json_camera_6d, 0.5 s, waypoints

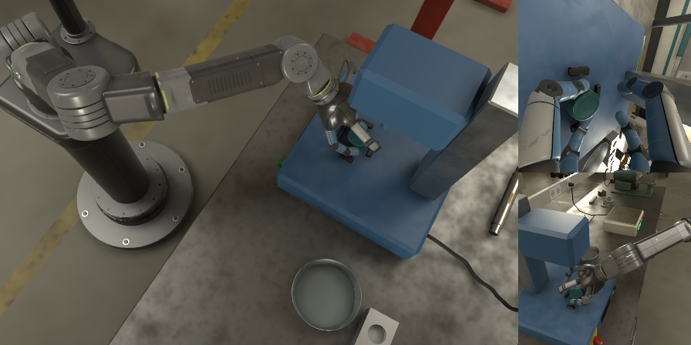R 230 -75 930, 67 52 53, 17 59 -79, 62, tips 0 -41 147, 37 0 146, 0 37 146, -40 1 147. Camera 945, 1 -37 -93
{"arm": {"position": [0.230, -0.075, 0.930], "rotation": [0.720, -0.621, -0.311, 0.168, 0.591, -0.789], "gripper": 0.062, "thumb": [0.000, -0.041, 0.147], "index": [0.037, 0.000, 0.146], "middle": [0.000, 0.037, 0.146], "ring": [-0.040, 0.001, 0.147]}}

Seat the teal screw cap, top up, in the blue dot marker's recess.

{"arm": {"position": [0.231, -0.073, 0.936], "rotation": [0.719, -0.621, -0.312, 0.168, 0.590, -0.790], "gripper": 0.061, "thumb": [0.000, -0.039, 0.146], "index": [0.037, 0.000, 0.146], "middle": [0.000, 0.037, 0.146], "ring": [-0.038, -0.001, 0.146]}}
